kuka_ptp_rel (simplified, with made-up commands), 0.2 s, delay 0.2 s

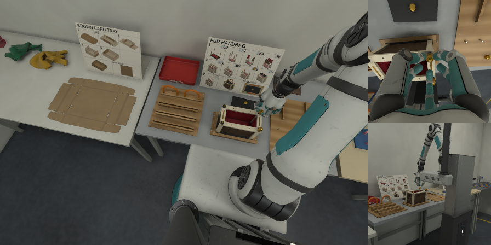R joints 13 30 122 0 28 134, 482 -98 178, 0 0 -100, -84 -54 0, 34, tips 0 -25 147, 24 -8 147, 15 20 147, -14 20 146, -24 -7 147. Torso joints 874. Base. Camera -1 200 938, 38 9 -92, 24 -97 0

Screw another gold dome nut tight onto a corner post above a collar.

PTP_REL {A1 5.33, A2 1.21, A3 -0.27, A4 -0.06, A5 -1.00, A6 -18.36}
GRIP(34.0)
